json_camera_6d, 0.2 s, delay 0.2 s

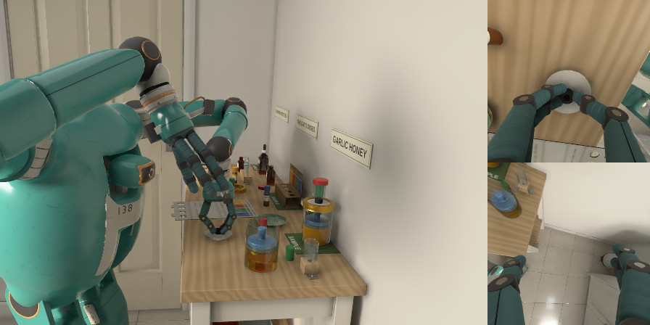R -70 39 645, 44 89 11, 37 -7 -93, 126, tips 0 -75 145, 12 73 147, -12 73 147. L -75 190 1086, -3 97 25, -94 6 -32, 10, tips 0 14 145, 12 -11 146, -12 -16 146. Base. Camera 466, 4 -97 -23
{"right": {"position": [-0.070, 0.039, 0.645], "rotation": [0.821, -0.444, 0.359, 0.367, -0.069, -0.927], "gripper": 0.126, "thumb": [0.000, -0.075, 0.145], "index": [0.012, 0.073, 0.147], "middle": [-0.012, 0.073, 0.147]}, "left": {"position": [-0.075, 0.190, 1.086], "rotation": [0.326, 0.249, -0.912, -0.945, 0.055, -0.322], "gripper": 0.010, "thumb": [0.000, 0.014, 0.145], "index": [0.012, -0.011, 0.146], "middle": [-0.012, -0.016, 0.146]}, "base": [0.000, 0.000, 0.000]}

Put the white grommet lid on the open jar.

{"right": {"position": [-0.070, 0.040, 0.645], "rotation": [0.821, -0.444, 0.359, 0.367, -0.069, -0.927], "gripper": 0.126, "thumb": [0.000, -0.075, 0.145], "index": [0.012, 0.074, 0.147], "middle": [-0.012, 0.074, 0.147]}, "left": {"position": [-0.062, 0.132, 1.057], "rotation": [0.326, 0.248, -0.912, -0.945, 0.057, -0.322], "gripper": 0.000, "thumb": [0.000, 0.000, 0.138], "index": [0.012, 0.000, 0.141], "middle": [-0.012, -0.005, 0.142]}, "base": [0.000, 0.000, 0.000]}
